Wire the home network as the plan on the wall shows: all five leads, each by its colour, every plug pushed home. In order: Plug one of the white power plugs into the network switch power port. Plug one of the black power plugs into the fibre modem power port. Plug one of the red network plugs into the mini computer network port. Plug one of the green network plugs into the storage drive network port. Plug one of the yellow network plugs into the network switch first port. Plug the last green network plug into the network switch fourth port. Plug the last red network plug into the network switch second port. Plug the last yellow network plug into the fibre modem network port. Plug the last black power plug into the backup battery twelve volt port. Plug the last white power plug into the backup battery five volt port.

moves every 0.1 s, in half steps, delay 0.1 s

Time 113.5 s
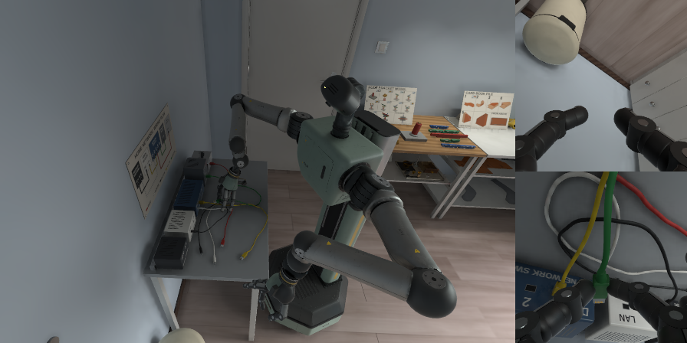C539 R466733480459589480546502411009t500486644i523577645m500512646r477577645e487643564 L519720342464590474561502421022t500520645i523398629m500481646r477398629e601636318

R487512595502536501500
R486518588502534501500
R483524572500528500500
R480526557500518500500
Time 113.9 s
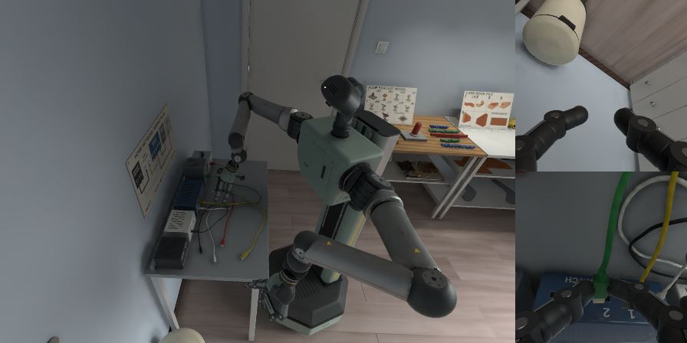C539 R462735500455589492521502402009t500486644i523577645m500512646r477577645e497645576 L519720342464590474561502421022t500520645i523398629m500481646r477398629e601636318

R475526544502510501500
R478520529
R485514520
R493506510500500500500
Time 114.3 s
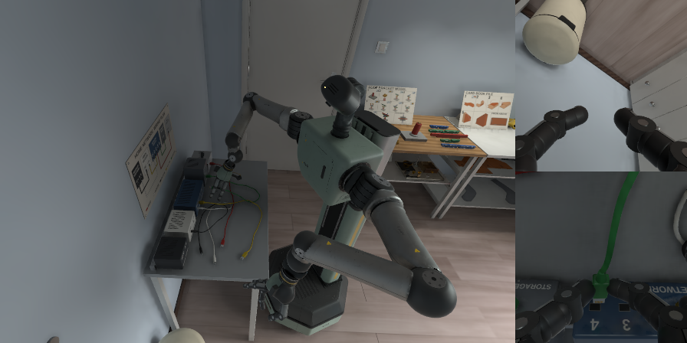C539 R456741510454589497512502401009t500486644i523577645m500512646r477577645e502647581 L519721342464590474561502421022t500520645i523398629m500481646r477398629e601636318

hold
hold
R503498499
hold
hold
